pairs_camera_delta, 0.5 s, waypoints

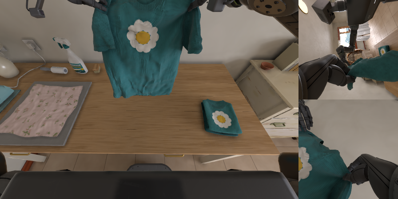R 115 -262 300, -22 -5 97, -26 -96 -11, 0, tips 13 36 105, 19 43 106, 3 40 105, -10 38 102, -23 40 92. L -133 -263 301, 70 -9 70, -67 -41 62, 0, tips 14 -30 106, 18 -42 106, 3 -41 107, -10 -38 102, -23 -39 92. Base. Head 0 54. Camera 1403, 0 -58 -81

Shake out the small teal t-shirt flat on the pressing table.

R: position x=-1 y=-32 z=+34 rotation rx=+0.0 ry=-0.3 rz=-0.3 thumb thumb_x=+5 thumb_y=+37 thumb_z=-23 index index_x=-4 index_y=-24 index_z=-12 middle middle_x=+1 middle_y=-11 middle_z=-7 ring ring_x=+0 ring_y=+1 ring_z=+0 little little_x=+0 little_y=+0 little_z=+0 | L: position x=-3 y=-32 z=+34 rotation rx=-1.8 ry=-0.8 rz=-4.6 thumb thumb_x=+5 thumb_y=-40 thumb_z=-23 index index_x=-3 index_y=+22 index_z=-11 middle middle_x=+1 middle_y=+13 middle_z=-8 little little_x=+0 little_y=+0 little_z=+0 | base forward=+0 left=+0 turn_left=+0.0
